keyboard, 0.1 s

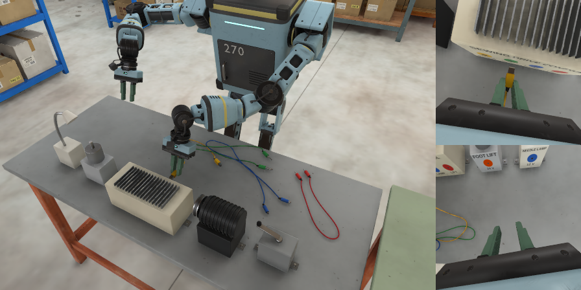R -401 735 1161, -14 91 -39, -94 0 33, 32. L -163 820 800, -17 94 -30, -87 0 50, 14. Base. Camera 911, -1 66 75, 100 1 0

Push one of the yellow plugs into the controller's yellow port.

L> d13 f8 s7 x14
